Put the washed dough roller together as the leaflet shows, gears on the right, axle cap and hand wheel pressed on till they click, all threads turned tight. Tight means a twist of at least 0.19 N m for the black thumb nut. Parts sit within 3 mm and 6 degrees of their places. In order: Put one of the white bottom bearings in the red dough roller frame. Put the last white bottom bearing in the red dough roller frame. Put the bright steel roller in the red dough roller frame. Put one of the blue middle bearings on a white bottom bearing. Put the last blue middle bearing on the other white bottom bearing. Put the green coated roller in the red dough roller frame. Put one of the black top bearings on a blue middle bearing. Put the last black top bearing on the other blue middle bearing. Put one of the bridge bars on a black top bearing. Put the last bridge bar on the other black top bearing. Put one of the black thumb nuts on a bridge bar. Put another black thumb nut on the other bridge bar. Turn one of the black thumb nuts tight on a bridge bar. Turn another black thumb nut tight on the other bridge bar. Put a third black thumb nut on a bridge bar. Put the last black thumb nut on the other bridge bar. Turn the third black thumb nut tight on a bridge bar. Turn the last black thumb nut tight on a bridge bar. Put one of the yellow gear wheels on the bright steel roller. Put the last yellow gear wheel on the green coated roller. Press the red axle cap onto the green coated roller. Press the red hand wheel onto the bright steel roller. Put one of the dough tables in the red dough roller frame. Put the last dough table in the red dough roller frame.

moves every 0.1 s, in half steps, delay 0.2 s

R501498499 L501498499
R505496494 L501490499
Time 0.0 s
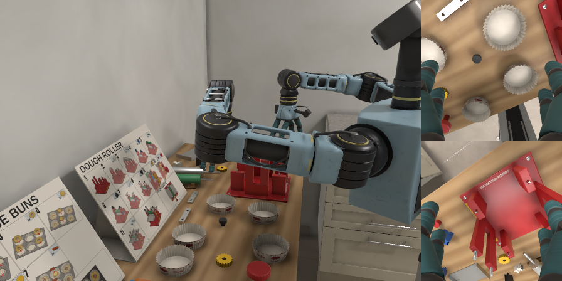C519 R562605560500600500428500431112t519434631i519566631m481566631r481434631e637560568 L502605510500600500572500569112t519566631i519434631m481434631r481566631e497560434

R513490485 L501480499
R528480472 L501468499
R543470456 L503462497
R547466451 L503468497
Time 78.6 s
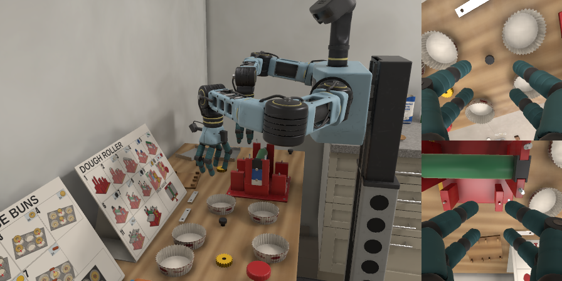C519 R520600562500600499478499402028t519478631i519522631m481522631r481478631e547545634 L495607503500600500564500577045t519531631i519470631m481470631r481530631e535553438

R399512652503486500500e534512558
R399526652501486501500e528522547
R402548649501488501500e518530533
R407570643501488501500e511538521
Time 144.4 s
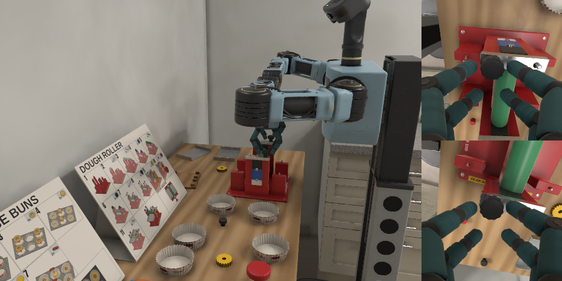C519 R550608587500600500403501477030t518477631i519523631m481521630r481479630e578547657 L540608545500600500400500498031t519523631i519476631m481481630r481519631e521552471

R486500479500340500500e478504483 L482498484500340500500m500498500
R491500478500340500500 L486500479500340500500
R496500475500340500500m500501500 L492500476500340500500
R502498474500342500500 L496500475500342500500
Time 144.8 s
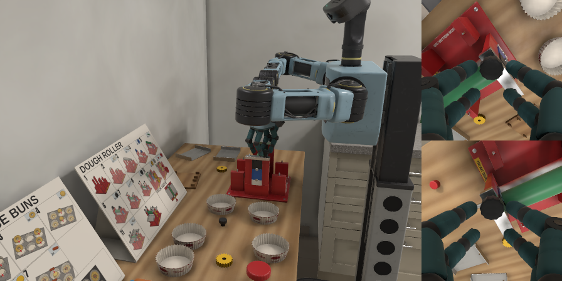C519 R547608585500600500454501411030t518477631i519523631m481522631r481477631e575547654 L537608544500600500436500423030t519523631i519477631m481478631r481523631e522551468

R506498476500342500500e482506484 L502498474499342501500e509496476
R510500477499342499500e485504487 L506498476499342501500e509494478
R516500479499340499500e488500489 L512498478499340501500e509494478
R522500482499340499500 L516500479500340500500e509496481
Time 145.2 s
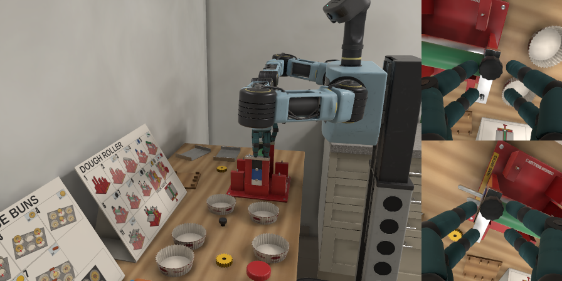C519 R547608581500600501537500407030t518477631i519523631m481523631r481477631e572548652 L536608540500600500517500401030t519523631i519477631m481477631r481523631e524551464

R523498486500340500500 L520500484500340500500e506498484
R527498492500340500500 L525500488500340500500e504498490
R527500497500340500500 L527498492500340500500e503494500
R527500503500342500500 L527498497500340500500
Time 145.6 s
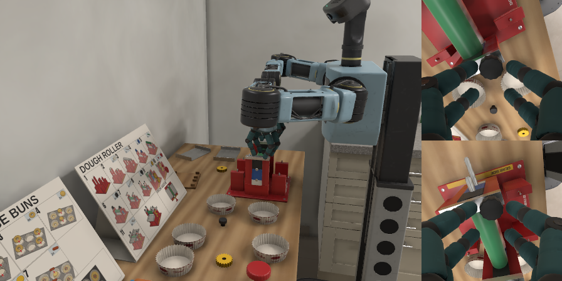C519 R550608578500600500595500468030t518477631i519523631m481523631r481477631e571548651 L538608537500600500586500449030t519523631i519477631m481477631r481523631e525550462

R524500509499342499500 L527498503500340500500
R522498512499350499500 L526500507500350500500
R517500511500388500500 L519500506500388500500
R510500507500434500500
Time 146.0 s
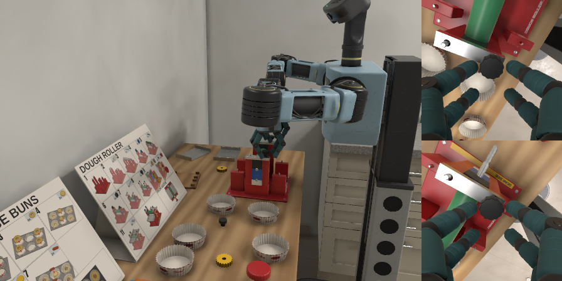C519 R554608578500600500586500551030t518477631i519523631m481523631r481477631e573550652 L542608536500600500595500532030t519523631i519477631m481477631r481523631e524550462

hold
hold
hold
hold
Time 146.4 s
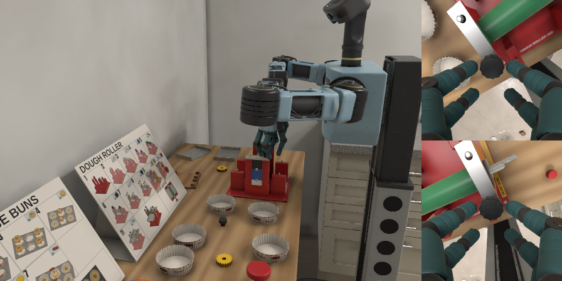C519 R555608579500600500561500579030t518477631i519523631m481523631r481477631e573551653 L543608537500600500576500565030t519523631i519477631m481477631r481523631e524550463

R504500501500492500500t500505500i500495500m500496500r500505500 L503500503497492500500t500495500i500504500m500504500r500496500
R504500501499486501500 L503500503497484500500
R504500501499486501500t500505500i500495500m500496500r500505500 L503500503t500495500m500504500r500496500
R503500500499500501500t500502499i500497499r500503499 L501500501500498500500t500499500i500500501m500501500r500499500
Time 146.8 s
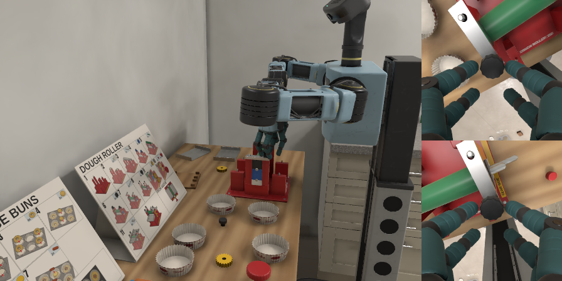C519 R555608580500600500558500581024t518480631i519520631m481521631r481480631e574551653 L543608537500600500574500567024t519520631i519480631m481479631r481521631e524550464

R497500494500544500500t500508497i500487495m500488496r500512495e494492495 L496500496500544500500t500492497i500511497m500511497r500489497e503496494
R491500489500594500500t500514494i500479491m500480492r500520491 L488500492500592500500t500486494i500521492m500520492r500480492
R485500487500632500500t500514494i500479491m500481492r500518492 L481500491500632500500t500484493i500524489m500522490r500478490
R481498488500650500500t501514495m500489495r500511495 L478498494501650499500t500483493i500525488m500516492r500484492
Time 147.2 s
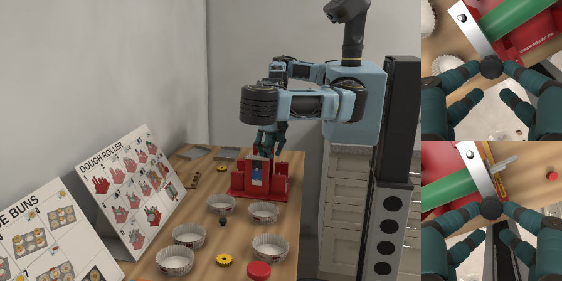C519 R555608579500600500570500572019t518482630i519518630m481510628r481492627e573550653 L543609537500600499583500556020t519517630i519482631m481489628r481511628e524550464

R478498494500656500500t501512496i500481493m500494498r500506498e491492489 L477498498501656499500t500486495i500521491m500507497r500493497e504502490
R477498498500658500500t500511497i500483494m500496499r500504499e492492490 L478498504501658499500t500488496i500518493m500505498r500495498
R478498504500660500500t500510497i500484494m500497499r500503499e497490494 L478498509500660500500t500489497i500516494m500503499r500497499
R481498509500660500500t500509497i500486495m500498499r500501500e501496501 L481498515500660500500t500490497i500514495m500501500r500498500
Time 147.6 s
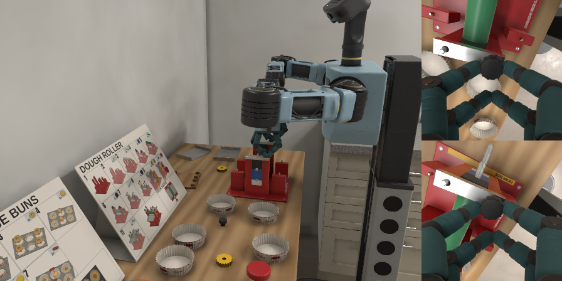C519 R551608578500600500600500498019t519483630i519518631m481507627r481495626e572550651 L539609536500600499597499477019t519517630i519482630m481494626r481506626e525550462

R482498514500660500500t500507498i500489496m500501500r500499501e506494505 L485498519500660500500t499491497i500513495m500500501r500499500
R487498518500660500500t500506498i500491497m500503501r500497501e510492509 L490498520501660499500t499492498i500511497m500498501r500501501
R491498522500660500500t500505499i500492498m500504502r500496502 L495498523501660499500t500494498i500509497m500497501r500503501
R494498524501660501500t500505499i500493498m500504501r500496501 L500498524501660499500t500495499i500507498m500496502r500504502
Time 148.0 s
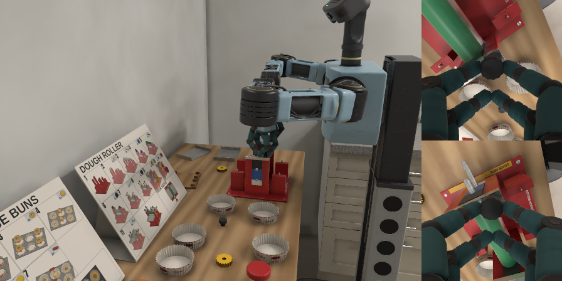C519 R548608579500600500563500423020t518482631i519518631m481509628r481493627e572549652 L536609539500600499546499411020t519517631i519482631m481492628r481507627e524550464

R500498524501660501500m500503501r500497501 L507500525500660500500t500496499i500506498m500495502r500505502
R505500524500660500500t500504499i500494498m500502501r500498501 L511498524500660500500t500497500i500505499m500495502r500505502
R511500524500658500500m500502501r500498501e522494517 L515500522500660500500i500504499m500496501r500505501e488502527
R515500522500658500500e522492517 L519500518501660499500t500497499m500497501e493500523
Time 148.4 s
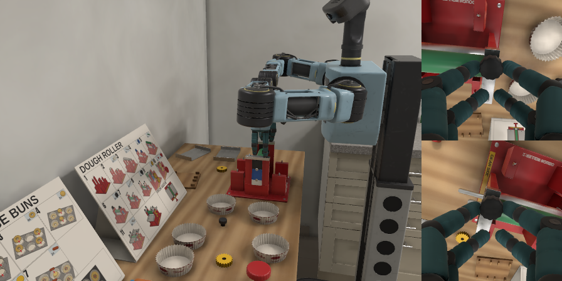C519 R547608583500600500482500402020t518482631i519518631m481512629r481489629e575548654 L536609543500600499462499407021t519518631i519481631m481488629r481512629e522552468

R519498518500658500500e521490516 L522500515501660499500t500498499i500503499m500497501r500503501e495498520
R523498513500660500500i500494498m500501500r500499500e519494515 L526500510501658499500
R526498507500660500500e515496511 L529498504500658500500t500497499i500504499m500499500
R527498503500660500500e512494508 L528498499500658500500t500495499i500507498m500502499r500497499
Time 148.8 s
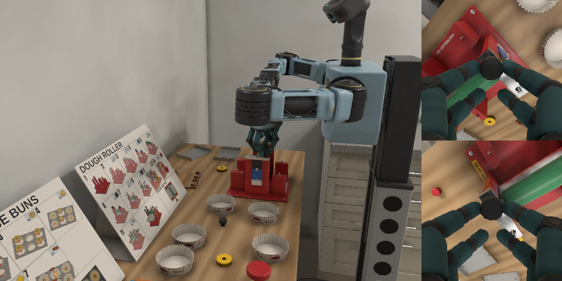C519 R549608586500600500414500449021t518482631i519519631m481514630r481488629e578547657 L539609545500600499405500468021t519518631i519481631m481484631r481515630e521552471

R527498497500660500500i500493498e509494508 L527498495500660500500t500494498i500508497m500504498r500496498
R527498495500652500500t501505499i500492498m500499500r500501500e504494501 L524498489501652499500m500504498r500496498
R520500493500612500500m500498499e501496501 L518498489501612499500i500507498r500498499
R513500495500566500500r500502499 Lm500501500
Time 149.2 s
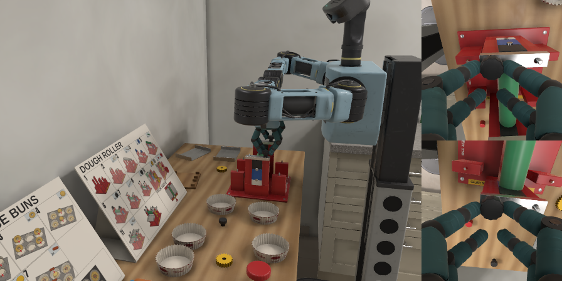C519 R553608587500600500405500532020t518482631i519519631m481514630r481488629e580546658 L543609545500600499414500551020t519518631i519482631m481487629r481513629e521552472

Rt500504499i500493498m500500499r500500499 L506498497500528500500i500508498m500502500r500498500
Rt500503499i500494499m500502501r500498501 Lt500493498i500509497
Rt500502499i500495499m500503501r500497501 Lt500495499i500506498m500499501r500501501
Lt499496499i500505498m500497501r500503501
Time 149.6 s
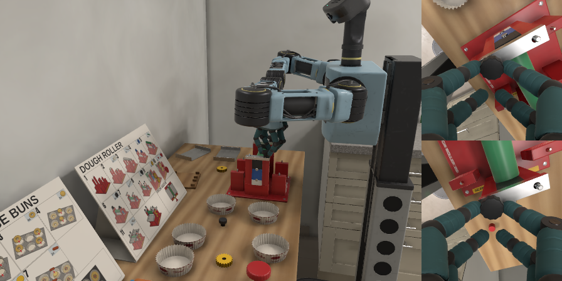C519 R554608586500600500418500557020t518482631i519519631m481513629r481488629e580546658 L544609544500600500432500573020t519518631i519482631m481489629r481511629e521552471

Ri500497498 Lt500497500i500504499m500498501r500502501
R504498498500508500500t500501500i500499500m500499500r500501500 L504500498500506500500t500499500i500502500m500501500r500499500
R503498497500506500500t500499500i500501500m500500499r500500499 Lt500501500i500499500m500501499r500499499
R496498502500466500500t500497500i500503500m500502500r500498500 L499500501500466500500t500503499i500497499m500498499r500502499
R489500506500414500500t500495500i500505500m500504500r500495500 L490500508500416500500t500505500i500495500m500495500r500505500
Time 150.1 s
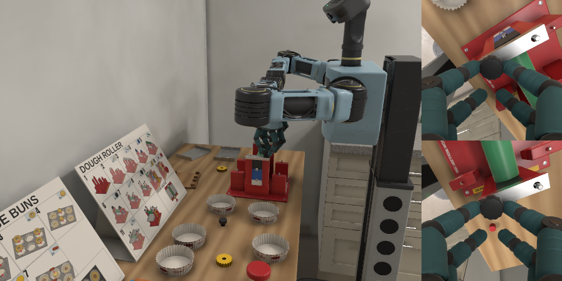C519 R554608586500600500419500559022t518482631i519520631m481515630r481487630e580546658 L544608544500600500433500574022t519518632i519481631m481488630r481512630e521552471

R483500506500372500500e499506499 L483498509499372501500t500504500i500497500
R478500504500352500500i500502500m500504501r500494501e496506499 L479498508499352501500t500502500m500495501r500505501
R477498498500344500500m500504501r500495501e490504493 L478500504499344501500m500495501r500505501
R477498493500342500500i500499500m500504501r500496501e485504489 L477500498500342503500m500495501r500505501
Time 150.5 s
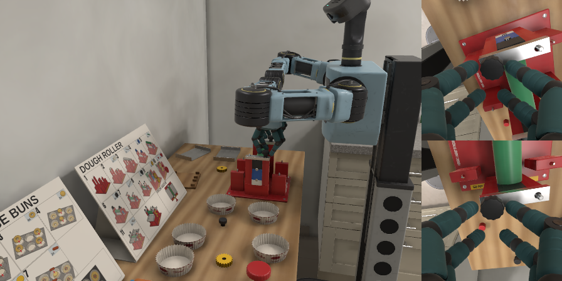C519 R552608587500600500402500520031t518477631i519524632m481518630r481483630e580547658 L542608545500600499408500539030t519523631i519477631m481484629r481516629e521552472

R480498487500340500500m500503501r500497501e484504491 L478500494500340503500m500496501r500505501
R482500484499340501500e482508487 L481498488501340501500m500497501
R486500479499340501500e481506485 L482498484501340501500
R491500478500340500500m500501500r500499500e478506483 L486498479500340500500
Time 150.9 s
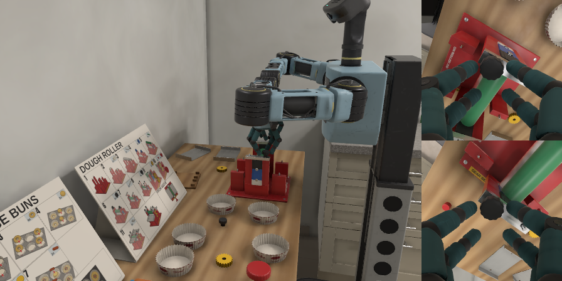C519 R549608586500600500421500439031t518476631i519523631m481522631r481478631e577547656 L538609545500600499410499457030t519523631i519477631m481479630r481521630e521552471

R496498475501340501500e478504483 L491500478500340500500m500499500
R502498474501340501500e478504480 L496500475500340500500
R506500476500340500500e481506482 L502500474499342501500
R510500477500342500500e484506485 L507498474499342501500
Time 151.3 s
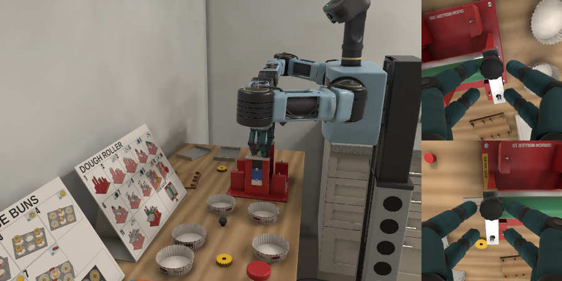C519 R547608582500600500495500400031t518476631i519523631m481523631r481477631e574548653 L536608542500600500475500403030t519523631i519477631m481478631r481523631e523552467

R516500479500342500500e487508488 L513498477499342501500
R520498484499342501500e492502490 L516498479499340501500
R525498488500340500500 L520500484500340500500
R527500492500340500500 L522500488501340501500e505494488
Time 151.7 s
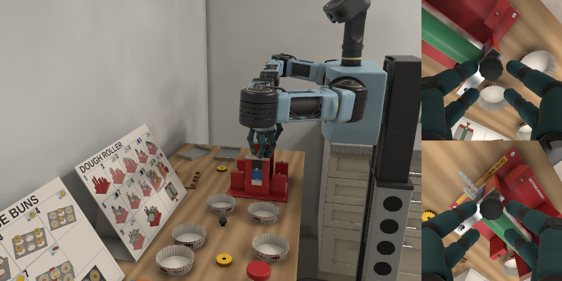C519 R548608579500600500572500431031t518476631i519523631m481523631r481477631e572549651 L537608538500600499557499418030t519523631i519477631m481477631r481523631e524551463

R527500497500340500500 L525500493501340501500e503494497
R526500502500340500500 L527498497499340501500e499488504
R526500507500340500500 L527500503499340501500
R523498513500350500500 L526498507499348501500
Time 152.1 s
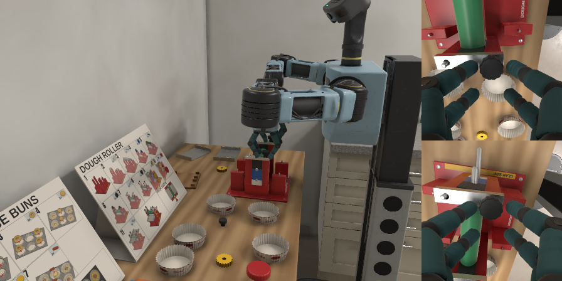C519 R552608578500600500599500510031t518476631i519523631m481523631r481477631e572549651 L540609536500600500599500490030t519523631i519477631m481477631r481523631e525550462

R517498511500390500500 L519498506500388500500
R510500507500436500500
hold
L503500500500492500500
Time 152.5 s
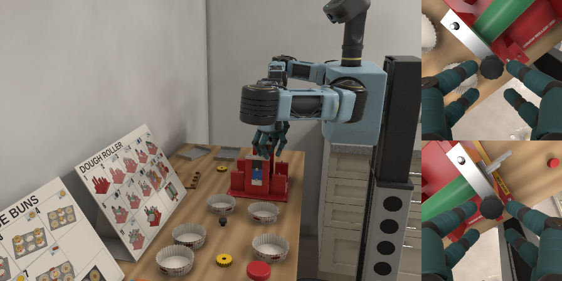C519 R555608579500600500566500575031t518476631i519523631m481523631r481477631e574551653 L543608537500600499580500560030t519523631i519477631m481477631r481523631e524549464

hold
hold
hold
hold
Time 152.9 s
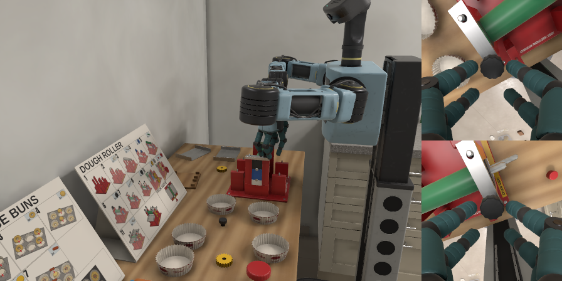C519 R555608579500600500561500580031t518476631i519523631m481523631r481477631e574551653 L543608537500600499576500565030t519523631i519477631m481477631r481523631e524549464

hold
R503500500500492500500t500506500i500494500m500496500r500505500 L503500500500492500500t500495500i500505500m500504500r500496500
R503500503500484500500 L504500501501486501500
Rt500505500m500496500 L504502501501486501500t500495500m500504500
R501500501500498500500t500502499i500496498r500502499 L503500500501498501500t500497499i500503499m500503499r500497499
R497500494500544500500t500506497i500489496m500491497r500509497e496490496 L496500496500544500500t500491497i500513495m500512496r500488496
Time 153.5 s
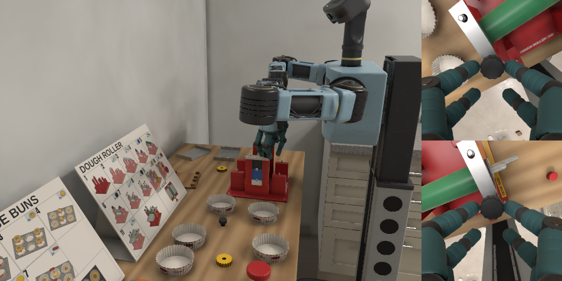C519 R555609580500600500557500582022t518481631i519520632m481520631r481481631e574551654 L543609537500600500573500568023t519519631i519481631m481480631r481520631e524550464

R491500489500592500500t500511495i500483493m500485494r500515494 L488500492500592500500t500486493i500522490m500521491r500479491
R485498487500632500500t500512496i500482493m500485494r500515494 L481500491500632500500t499485494i500523490m500519492r500481492e506502484
R481498488500650500500i500482493 L478498494500650500500i500522491m500511495r500489495e505500486
R478498494500656500500i500483493m500496498r500504498 L477498498500656500500t500488496i500519493m500506498r500495498e504498490
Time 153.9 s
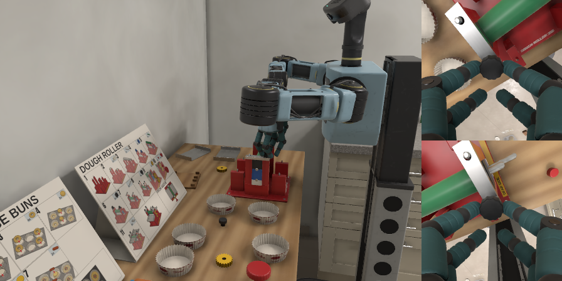C519 R554609579500600500576500565019t518482630i519518631m481509627r481491627e573550652 L543609537500600500588500548019t519517630i519482630m481494626r481506626e524550463

R477498498500658500500t500509497i500485494m500499500r500501500 L478498504500658500500i500518494m500504499r500496499
R478498504501660501500t500508497i500487495m500501500r500499500 L479498508500660500500t500489496i500516494m500503499r500497499
R479498508501660501500t500507498i500488496m500502501r500498501 L482498514500660500500t500490497i500515495m500501500r500498500
R482498514501660501500t500506498i500489496m500502501r500498501e504492504 L485498519500660500500t500492498i500513495m500500501r500500501e492502515
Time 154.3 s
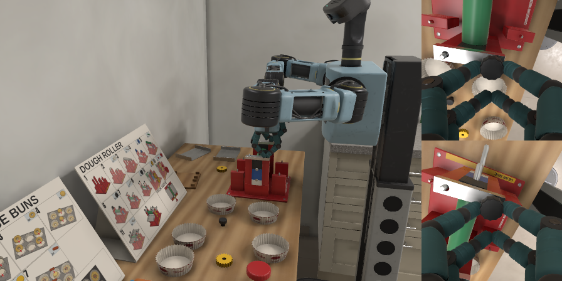C519 R551609578500600500599500487019t518482630i519518631m481507627r481493626e571550651 L539609536500600500594500467019t519517630i519482631m481494627r481506626e525550462

R487498518500660500500m500502501r500498501e510488509 L490498520500660500500t500493498i500512496m500499501r500501501
R490498520500660500500 L495498523500660500500i500510497m500498501r500502501
R494498524500660500500i500490497 L500500524500660500500t500495499i500508498m500496501r500504501
R500498524500660500500 L505500524500660500500t500496499i500506498m500494501r500506501
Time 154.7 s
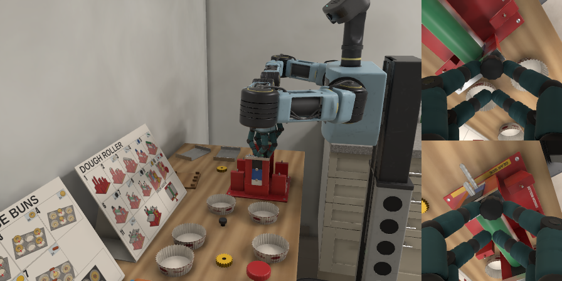C519 R547609580500600500555500416020t518482631i519518631m481509628r481491627e573548652 L536609539500600500536500407019t519518631i519482631m481492628r481508628e524551464

R504498525501660501500t501507498i500489496r500501500 L511498524501660501500t500497500i500505499m500494502r500506502e491500527
R511498524501660501500 L516498520501660501500t500498499
R515498522500658500500e522494517 L519500518500660500500t500496499i500507498m500499501r500501501
R519498518500658500500e521492516 L523500513500660500500m500501500r500499500
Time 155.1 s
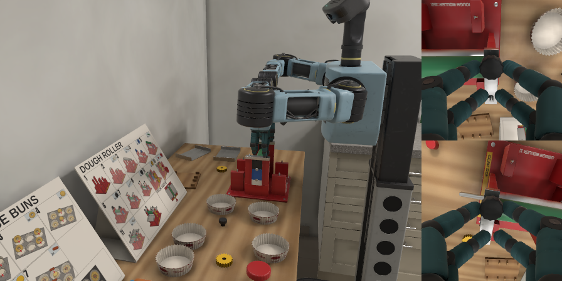C519 R547609584500600500472500404020t518482631i519518631m481510628r481491628e575548655 L536609543500600500453500412021t519518631i519481631m481487629r481513629e522551468

R523498513500658500500e519490515 L526500510500660500500i500508497
R526496507500660500500t500506498r500499500e516492512 L529500504500660500500i500507498
R527498503500660500500e513494509 L528500499500660500500i500506498m500499500r500501500
R527498497500660500500i500490496m500501500r500498500e509494508 L527498492500660500500t500496499
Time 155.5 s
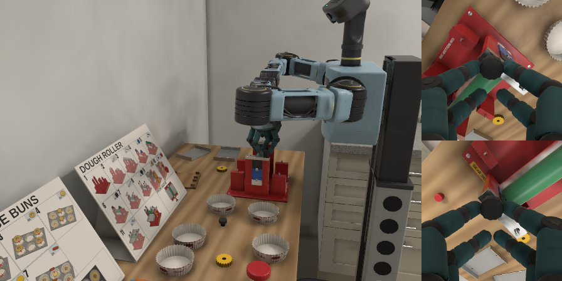C519 R549609587500600500409500458020t519482631i519518631m481510628r481492627e579547657 L539609546500600500402500479020t519518631i519482631m481487630r481513630e521552472

R525498493500652500500e504494504 L525498488500652500500t500497499i500505499m500498500r500502500
R520496493500612500500 L518498489500612500500
R513496495500566500500t500507498i500488496m500498500r500502500 Lt500496499i500506498m500500499r500500499
Rt500508497i500486495m500496499r500504499 Lt500494498i500508497m500503499r500497499
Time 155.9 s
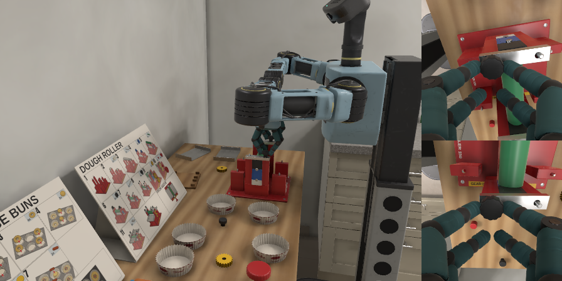C519 R553609587500600500409500540020t519482631i519518631m481510628r481490628e580546658 L543609545500600500419500559021t519518631i519482631m481486630r481514630e521552472

Rt500509497i500485495 Lt500493498i500509497m500504499r500496499
Rt500508497i500486495m500498499r500502499 Li500510497m500505499r500495499
Rt500507498i500488496m500501500r500499500
Rt500505498i500491497 L501500499500502500500t500495499i500507498m500501500r500499500
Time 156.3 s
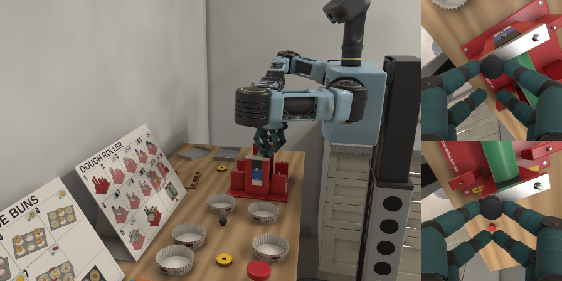C519 R554609586500600500418500557020t519482631i519518631m481508627r481493627e580546658 L544609544500600500432500573020t519518631i519482631m481488629r481512629e521552471

R503498497500508500500t500502499i500497499 L503500497500508500500t500498499i500502499m500499500r500501500
R503498497500506500500t500499500i500501500 L503500497500506500500t500501500i500499500m500497501r500503501
R497498500500466500500t500497500i500503500m500503500r500497500 L499498501500466500500t500503500i500497500m500495501r500505501
R490498505500414500500t500496500i500504500m500504500r500496500 L490498508500414500500t500505500i500495500m500494501r500506501
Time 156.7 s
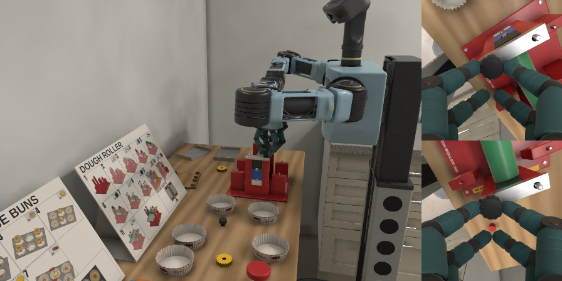C519 R554609586500600500419500559021t519481631i519519631m481509627r481492627e579546657 L544609544500600500433500574021t519519631i519481631m481490629r481510628e521552471

R482498505500372500500e500504500 L483500509500372500500i500496500m500495500r500505500e496496504
R478500504500352500500t500499500m500506502r500493502e499504501 L479500508500352500500t500502500i500498500m500495500r500505500e497494503
R477500498500344500500m500508503r500492503e491504495 L478500504500344500500m500495501r500505501e500496494
R478500494500342500500t500499500m500508503r500491503e488506492 L477498498500342500500m500495502r500505502e501498490
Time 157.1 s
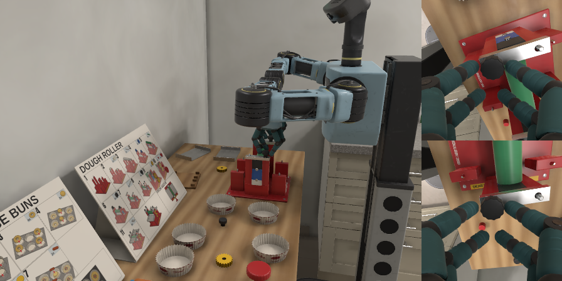C519 R552608587500600500402500519029t519478631i519522631m481512627r481488627e579547657 L542609545500600500408500539030t519523631i519477631m481484629r481516629e521552472

R481500488500340500500m500507502r500493502e484506488 L478498494500340500500e504498487
R482498484500340500500e481506485 L481500488500340500500t499500500m500497501r500503501e505496483
R486498479500340500500r500497501e479504484 L482500484499340501500
R489498476500340500500e478506483 L486500479499342501500
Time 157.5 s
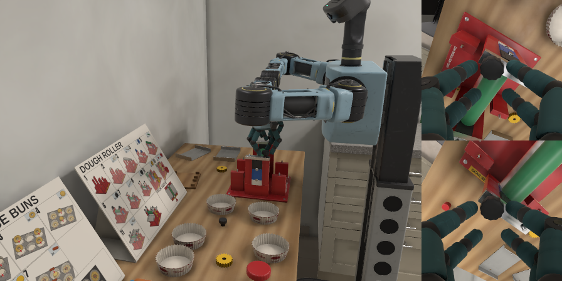C519 R549609586500600500421500439030t519477631i519523631m481521630r481479630e577547656 L538609545500600500410500456030t519523631i519477631m481479631r481521631e522552470

R496500475500340500500m500501500e479506484 L491498478500342500500m500499500
R502500474500340500500e479506481 L496498475500342500500
R506500476500342500500e482504484 L502498474500340500500
R510498477500342500500e485502487 L506500476500340500500
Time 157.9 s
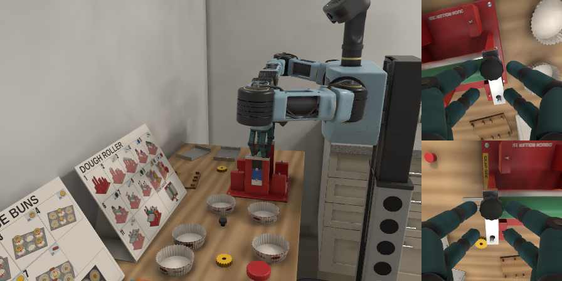C519 R547609582500600500495500400030t519477631i519523631m481522631r481477631e574548653 L536609542500600500474500403030t518523631i519477631m481477631r481522631e523551466

R516498479500342500500 L512500478500340500500
R520498484500340500500 L516500479500340500500
R525500488500340500500 L520498484500340500500
R527500492500340500500e500506500 L523498486500340500500e504494493
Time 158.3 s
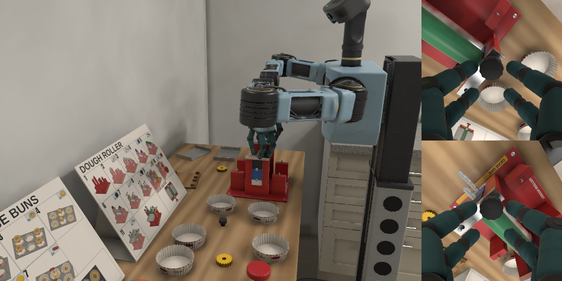C519 R548608579500600500573500431030t519477631i519523631m481523631r481477631e572549651 L536609538500600500557500418030t518523631i519477631m481477631r481522631e524551463

R527500497500340500500e503504503 L525498493500342500500e501492499
R527500503500340500500e507502507 L527500497500342500500e499490504
R526500507500340500500e512504511 L527500503499340499500e495492512
R522498512500350500500e513504512 L524500506500348500500
